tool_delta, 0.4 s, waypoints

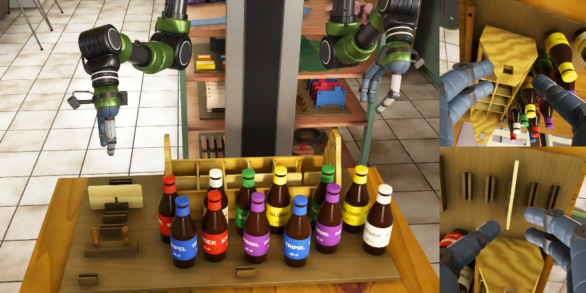R -259 646 1103, -5 100 0, -29 -2 96, 24, tips 0 -21 146, 12 20 146, -12 20 146. L 368 565 1167, -30 95 -8, 26 0 -96, 38, tips 0 28 145, 12 -27 146, -12 -27 146. Base. Camera 1599, 0 51 86, 100 0 0

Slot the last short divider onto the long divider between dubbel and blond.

R500500590500502527499t500500500i500500500m500500500 L500500500500500500501t500500500i500499500m500499500 B500500500
